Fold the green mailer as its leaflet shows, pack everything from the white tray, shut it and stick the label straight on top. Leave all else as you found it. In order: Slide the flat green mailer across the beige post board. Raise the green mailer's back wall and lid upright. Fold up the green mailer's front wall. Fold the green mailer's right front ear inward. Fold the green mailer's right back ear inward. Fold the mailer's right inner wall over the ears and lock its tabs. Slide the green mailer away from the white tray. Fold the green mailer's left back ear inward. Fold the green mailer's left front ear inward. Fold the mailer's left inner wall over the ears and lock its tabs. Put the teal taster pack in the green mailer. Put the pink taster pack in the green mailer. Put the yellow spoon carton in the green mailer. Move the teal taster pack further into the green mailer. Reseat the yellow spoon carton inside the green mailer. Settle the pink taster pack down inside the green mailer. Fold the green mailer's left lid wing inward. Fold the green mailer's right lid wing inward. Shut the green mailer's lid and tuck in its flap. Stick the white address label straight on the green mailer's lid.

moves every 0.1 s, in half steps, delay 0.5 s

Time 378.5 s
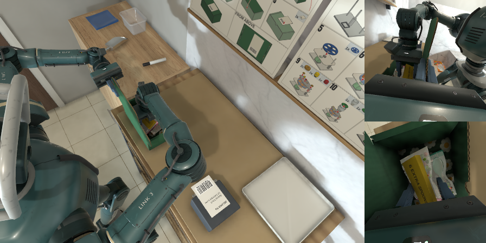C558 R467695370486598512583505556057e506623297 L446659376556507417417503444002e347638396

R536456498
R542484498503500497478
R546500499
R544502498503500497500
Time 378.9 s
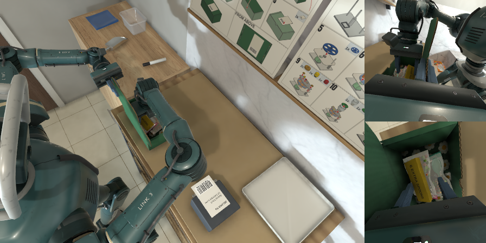C558 R468688370487598512583504556061e506620297 L446659376556507417417503444002e347638396

R528502498501500496500
hold
hold
hold
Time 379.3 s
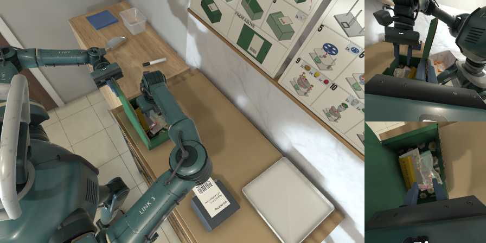C558 R476680370489598514583502556032e508616293 L446659376556507417417503444002e347638396

R507512504500500500484
R514526510500500500477
R514538510
R510540507500500500482
R505540504
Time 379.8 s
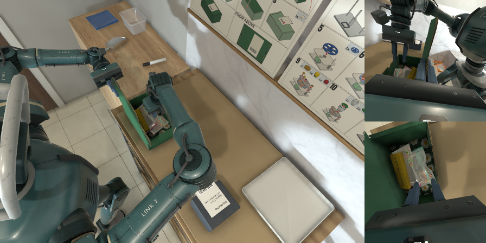C558 R481681370490598514583500556030e511616291 L446659376556507417417503444002e347638396

R502542501
R502542501
R500538500
R494522498499500504500
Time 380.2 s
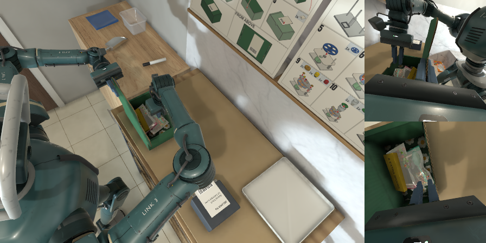C558 R483685371490599514583500556010e510619292 L446659376556507417417503444002e347638396

R487508496496500507500
R485500496494500507500
R483500495496500507500
R482500497495500509500
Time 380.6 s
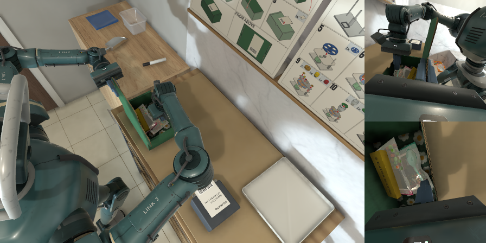C558 R483694371490599514583500556000e510624293 L446659376556507417417503444002e347638396

R485496496495500509500
R492474498
R505448497499500502510
R517422490502500499507
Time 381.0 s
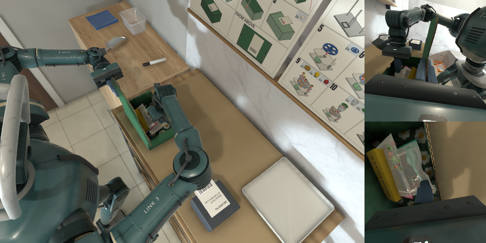C558 R482697371487598512583504556000e510626294 L446659376556507417417503444002e347638396

R526410480504500499516e520442466
R535422466511500497500e537448444
R535446458516500496500e544464432
R523474469511500499500e530482452
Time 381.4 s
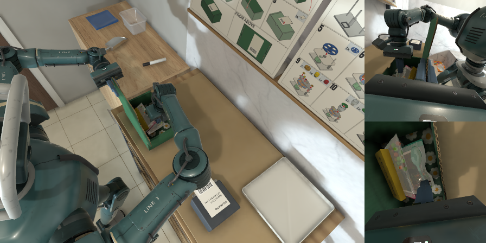C558 R479695370482598509583510555000e510627294 L446659376556507417417502444002e347638396

hold
R500500500500500500500
hold
hold
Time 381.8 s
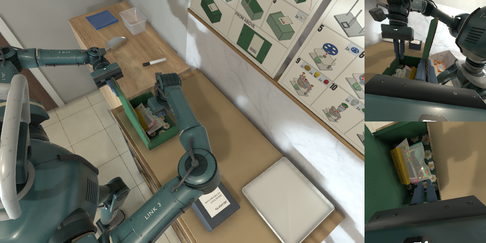C558 R484678366483598513583507556014e514616287 L446659376556507417417503444002e347638396

hold
hold
hold
R501496482516502509497
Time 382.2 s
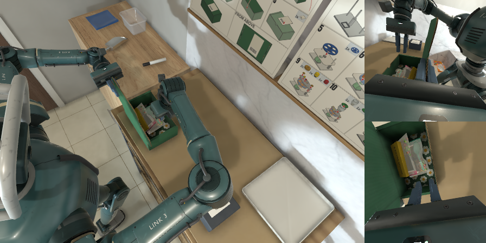C558 R487675362483597518583503556020e518614281 L446659376556507417417503444002e347638396

R502490463535504516495
R504486451544506521500
R501484452544506521497
R499484452542506520500
R500484456538504519500
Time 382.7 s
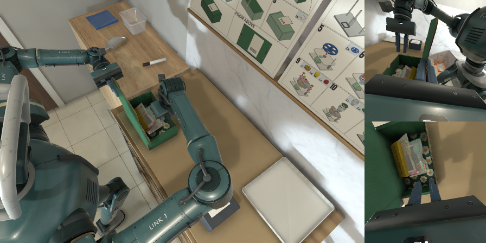C558 R486675362483597520583503556020e518614281 L446659376556507417417503444002e347638396

R501488473523502513500
R501496490509500505500
hold
hold
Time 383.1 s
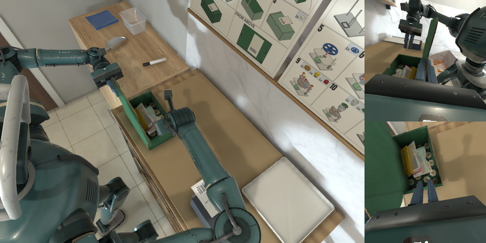C558 R487672352471582549585498552012e530619258 L446659376556507417417503444002e347638396

hold
R499500502
R498500506 L499500504 B499500498
R499500510500498500500 L496500507500498500500 B497499495
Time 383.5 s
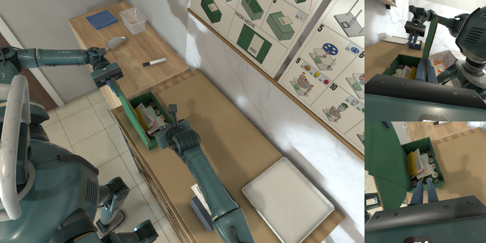C558 R487670347466571561586497551012e533624243 L446659376556507417417503444002e347638396

R498500516500496500500 L493500510500496500500 B496499492
R497500520500496500500 L492500514500496500500 B494498490
R495500528500496500500 L490500520500494500500 B492498487
R494500531500494500500 L488500524500494500500 B491498484
R493500535500492500500 L485500525500492500500 B490498482
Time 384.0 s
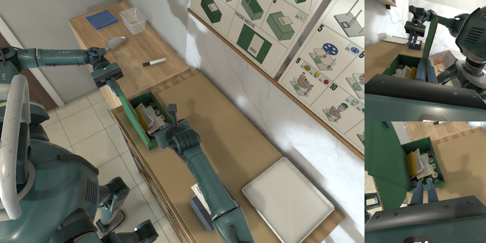C558 R487670347466571561586497551012e533624244 L446659376556507417417503444002e347638396

R495500540500492500500 L485498527500492500500 B489497481
R492500543500492500500 L485498529500492500500 B488497479
R493498545500490500500 L483498531500492500500 B487497478
R493500546500490500500 L481500533500490500500 B487497477
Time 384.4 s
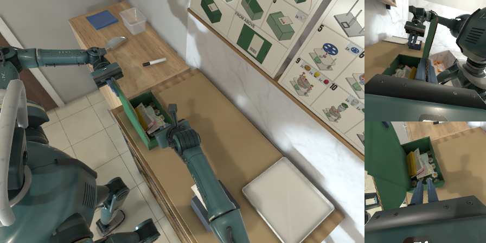C558 R487670347466572561586497551012e530625243 L446659376556507417417502444002e347638394

R492500545500492500500 L482500533500490498500 B486497477
R491500545502492500500 L485500530500490500500 B487497478
R492500543500492500500 L484500530500492500500 B487497478
R493500543500492500500 L484500530500492500500 B488497479
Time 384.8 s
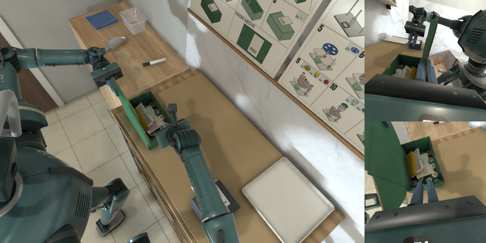C558 R487670348466572561586498551012e524627241 L446659376556507417417502444002e348636393

R494500540500492500500 L485500529500492500500 B489497480
R495500536500494498500 L486500525500492500500 B490497482
R496500530500494500500 L488500521500494500500 B491498484
R494500526502494500500 L491498517500496500500 B492498487
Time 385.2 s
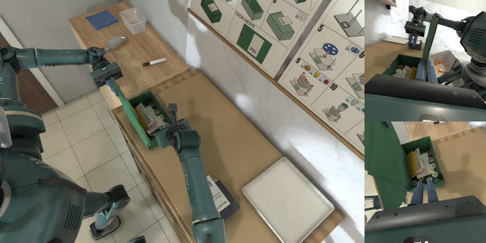C558 R487670348466572561586498551012e516630240 L446659376556507418417502444002e349634391

R497500522 L493498516500496500500 B494499490
R497500516500498500500 L496500510 B496499493
R500500508 L498500506500498498500 B498499495
hold
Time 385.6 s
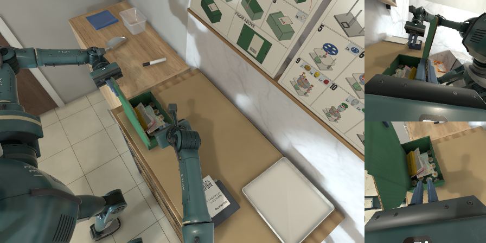C558 R487670347466572561586497551012e509631239 L446659376556507418417502444002e351633389

hold
hold
L500500500500500500500
E501500
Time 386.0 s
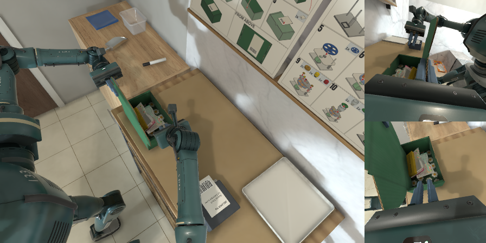C558 R487670347466571561586497551012e504632239 L446659376556507418417502444002e352632388

E514503
E541509
E575516
E602522
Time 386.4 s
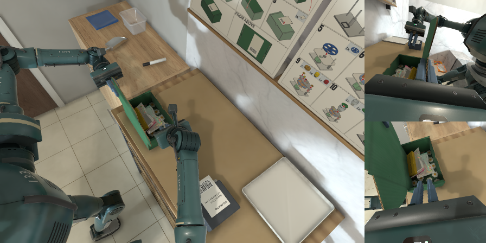C558 R487670347466571561586497551012e504632238 L446659376556507418417503444002e352632388

E612524
E602522
E575516
hold
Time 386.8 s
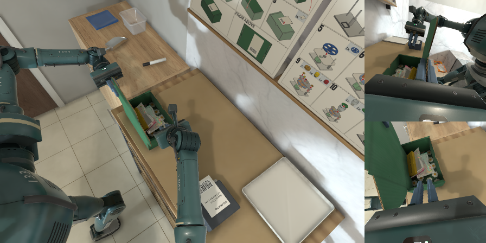C558 R487670347466571561586497551012e504632238 L446659376556507418417503444002e352632388

hold
hold
hold
hold
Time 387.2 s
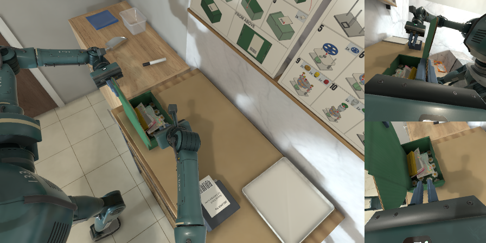C558 R487670347466571561586497551012e504632238 L446659376556507418417503444002e352632388

hold
hold
R501494483515502507503
R502488468527504514497
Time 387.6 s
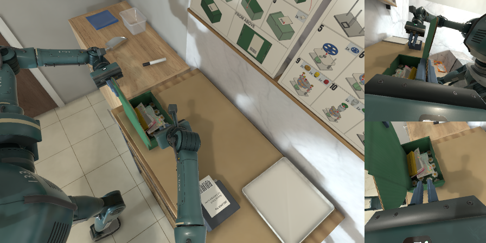C558 R487670347466571561586497551012e504632238 L446659376556507418417503444002e352632388

R505484458533504516500
R504484460533504516496
R502484458535504517500
R502484458535504517500
R504484460535504517500
R502484458533504516495
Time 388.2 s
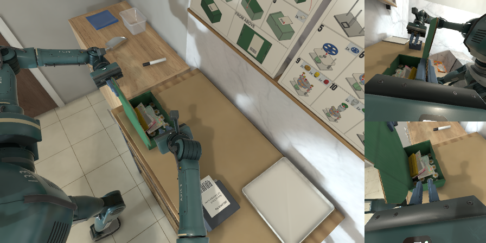C558 R487668344464563569587497549012e506636231 L446659376556507418417503444002e352632388

R497484455532504518500
R486484453532504518500
R452488457523502510500
R424494464512500504500
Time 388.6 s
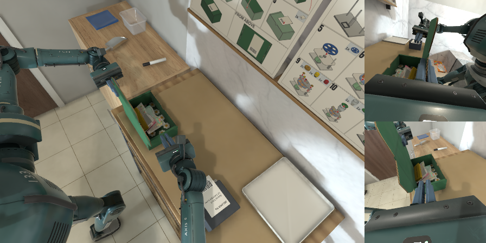C558 R488665335460539583589495545005e506650214 L446659376556507418417503444002e352632388

R433498491
R460500519
R475500544
R480500551
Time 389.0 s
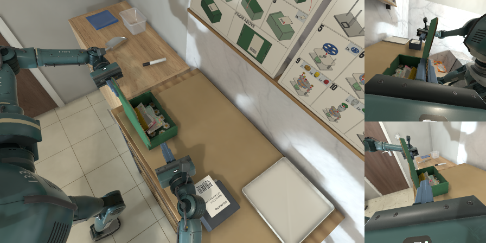C558 R487661325460512591591496541000e500665202 L446659376556507418417503444002e352632388

R501500541500498500500
R520500526499498502513
R520500516500496503500
R512500514500494500531
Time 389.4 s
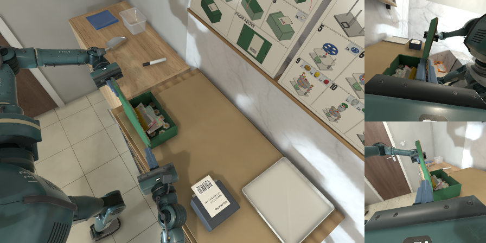C558 R474660323460507591591496541000e499666198 L446659376556507418417503444002e352632388

R505500517500494500500
R501500521500494500530
R495500526500492500500
R488500531500492500516
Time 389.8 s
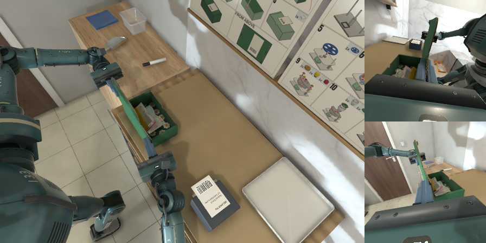C558 R474660332458507591591497542000e500667207 L446659376557507418418503443002e352632388

R484500533499492502500
R481500531499492502496
R479498527500492500500
R477498526500494500484
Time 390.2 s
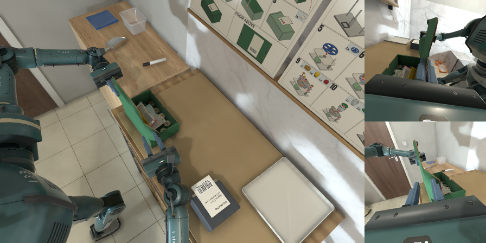C558 R475660335454507589589497546033e499669212 L446659377558507419419503442003e351631388

R479496527498494499500
R479496524498494499485
R481496518
R483496515502498501487
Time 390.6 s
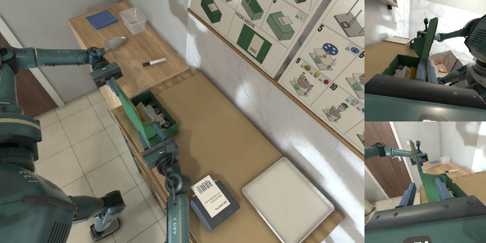C558 R472660342449507586586497551049e498670220 L446659377557507418418503443003e352631388

R484496510
R488496509500500500486
R489498507
R494498508
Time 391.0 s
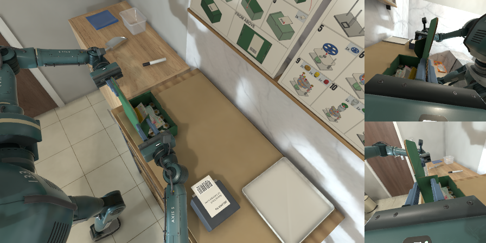C558 R468660347445508583583497555025e498669227 L446659377556507418417503444002e352632388

hold
R495498506
hold
hold
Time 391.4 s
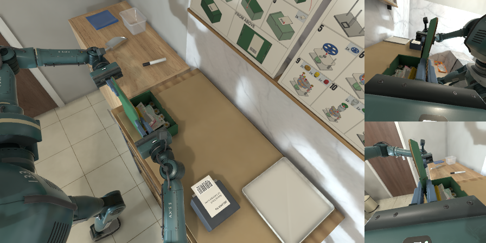C558 R465659349444507583583497556007e497669229 L446659377557507418418503443002e352631388

L503500492500502500512
hold
hold
hold
L500500500
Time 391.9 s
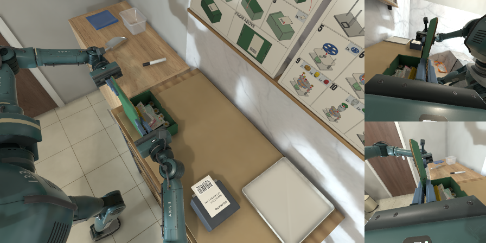C558 R465659349444507583583497556006e497669230 L446659377557507418418502443002e352631388

L484500520
L465500548
L453500567
L450500570
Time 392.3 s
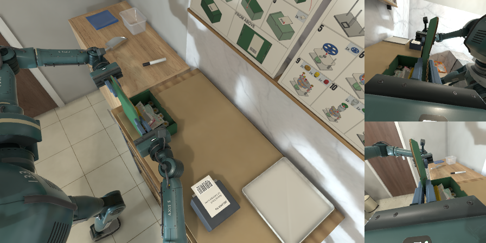C558 R464659350444507582583497556006e497668230 L446659376557507418418502443014e352632388

L450500567
L451500566500500500497
L464502540500494500500
L478504506500486500497
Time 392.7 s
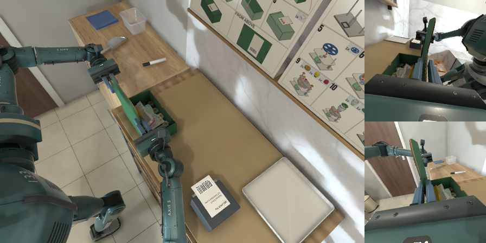C558 R464659350444507583583497556006e497668230 L441659383557507418418503443014e351631388

L483504486501482498500
L485504483501480498492
L496504476501482498500
L507504465500486500500
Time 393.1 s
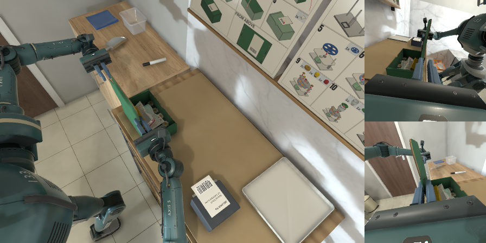C558 R464659350444507583583497556006e497668230 L431659398557507418418503443011e352632388

L524502460
L537500463500498500500
L540498481
L533498506500502500513
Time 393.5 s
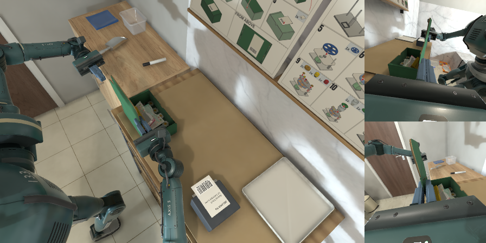C558 R464659350444507583583497556006e497668230 L427660395568507427427503432000e345627384

L524500514500504500500
L519500508500506500529
L517500501500506500500
L519500495500508500524
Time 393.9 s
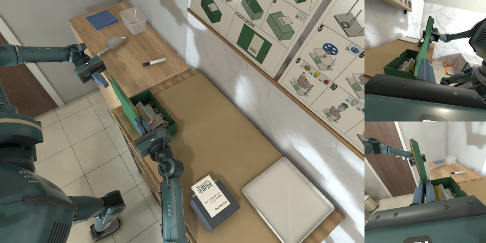C558 R464659350444507583583497556006e497668230 L433661387571507430430503429000e342624382

R492500497500494500500 L523500487500508500500
L523500480500508500511
L524498476500508500500
L524498473499508502496
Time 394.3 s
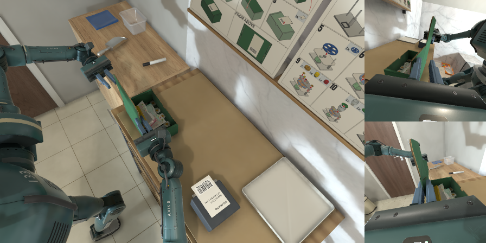C558 R465659350446507584584497554006e497668230 L438660389568507427427503432025e346627385

L521498470499506502500
L518496468500506500487
L516496470500506500500
L517496472500506500485
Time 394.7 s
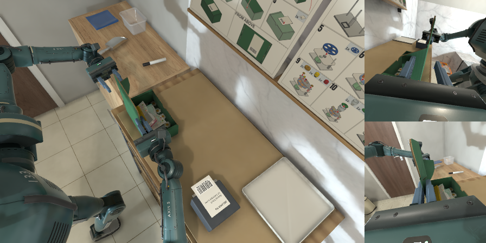C558 R465659350446507584584497554006e498668229 L442661386564507423423503436049e350630387

L513496474
L509498476500504500488
L503498480
L502498484500502500493
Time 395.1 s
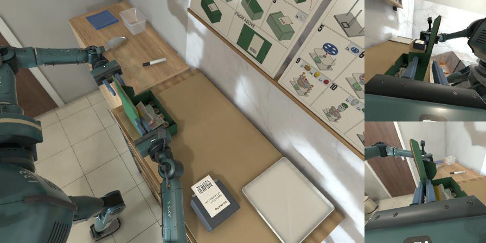C558 R465659349445507583583497555006e497668230 L446660380560507421420502440033e352631388

L503498490500500500487
L505500491
L505500491
hold
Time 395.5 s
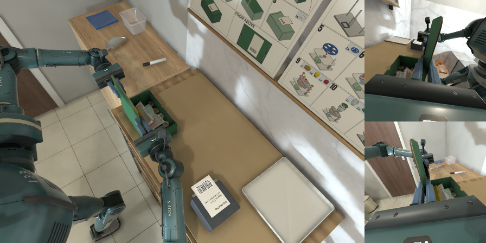C558 R465659350445507583583497556006e497668230 L449659375558507419419502442013e353632388

hold
hold
hold
L501500493501502498510
